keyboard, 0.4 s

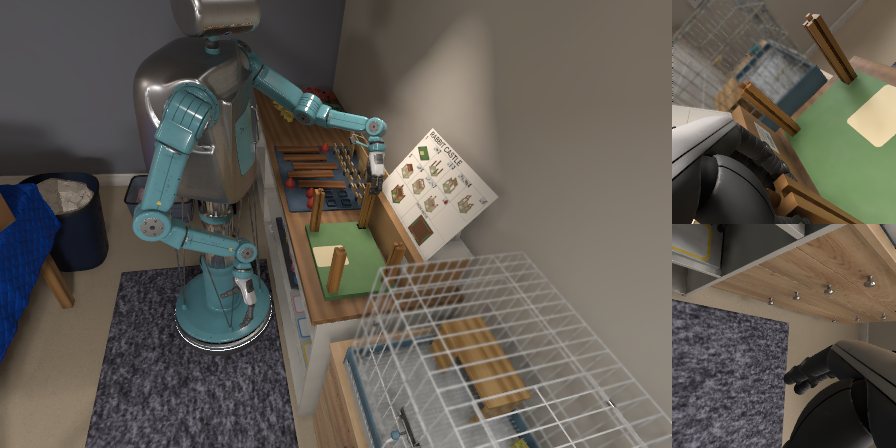R -189 1042 712, -54 83 -16, 72 35 -60, 96, tips 15 -12 123, 21 106 124, 4 106 125. L 248 753 1099, 1 100 0, -25 0 97, 26, tips 14 -25 124, 19 -65 125, 3 -66 125. Base. Camera 1774, 10 65 75, 99 -15 0

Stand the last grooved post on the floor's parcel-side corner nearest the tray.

L> a3 f3 e1 x15
